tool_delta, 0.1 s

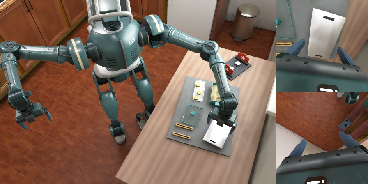R -569 992 595, 0 100 0, 93 0 37, 110. L 337 1143 619, 0 100 -1, 85 -1 -53, 110. Base. Camera 1221, -6 79 61, 100 8 0

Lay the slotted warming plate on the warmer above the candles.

R500500500 L500501506499500500500 B500500500
